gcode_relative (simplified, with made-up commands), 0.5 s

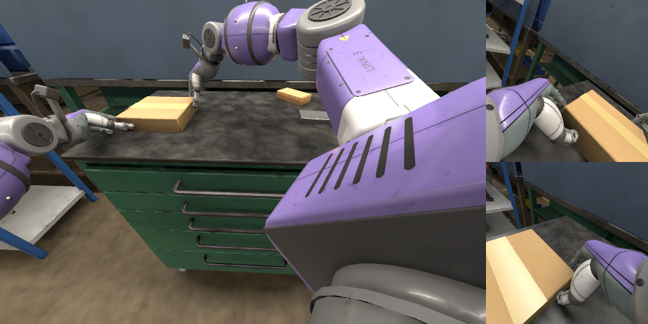R 668 -421 1016, 9 37 -92, 90 -43 -9, 27, tips 14 19 124, 14 78 125, 6 43 74, -10 40 66. L 711 -202 1006, 0 -89 -45, -100 0 1, 28, tips 14 -18 124, 15 -78 125, 6 -44 74, -10 -40 66. Camera 164 -67 1223, 47 -61 -64, -79 -61 0

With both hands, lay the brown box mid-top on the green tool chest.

T1 G91 G1 X-0.1 Y1.3 Z0.1 A-0.2 B0.0 C0.1 S21.7
T1 M100 (thumb) -0.3 4.1 -0.1
T1 M100 (index) 0.1 4.1 -0.2
T2 G91 G1 X0.2 Y-1.3 Z0.2 A0.0 B0.0 C0.0 S12.6
T2 M100 (thumb) 0.2 -1.5 -0.1
T2 M100 (index) -0.1 2.3 0.0
T2 M100 (middle) 0.0 -0.1 -4.9
T2 M100 (ring) 0.0 -1.0 -5.1
